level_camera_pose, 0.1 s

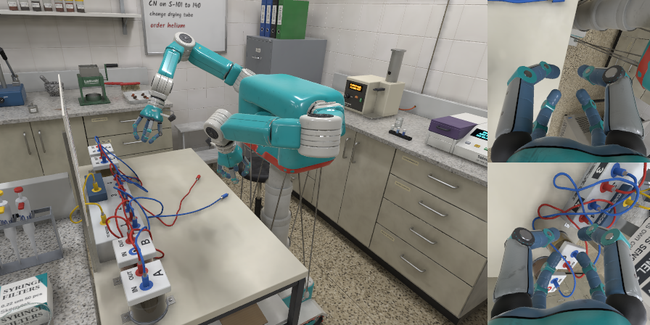R -356 452 1096, -28 87 -41, -87 -41 -27, 34, tips 0 -24 123, 24 0 123, 0 24 123, -24 0 124. L -6 486 903, 24 91 35, -4 -35 94, 34, tips 0 24 123, 23 0 123, 0 -24 123, -23 0 123. Base. Camera 649, 2 44 90, 100 -4 0
R411613524472587459413459473034t500500500i500500500m500500500r500500500 L499621476524591535496465594034t500500500i500500500m500500500r500500500 B500500500

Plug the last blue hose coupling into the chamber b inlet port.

R416614536477594476415469458034 L494628484533583545487457589034
